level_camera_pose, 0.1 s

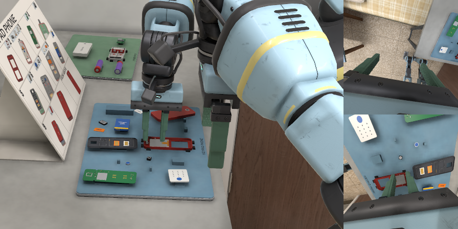R -1 619 1134, -1 100 1, -100 -1 -4, 27. L 83 391 718, 0 100 0, -2 0 100, 110. Base. Camera 1467, 3 45 89, 100 -6 0
R500655533499600501400499496027 L521598430500600500498500600110 B500500500

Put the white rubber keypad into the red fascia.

R504655523499600501400499494054
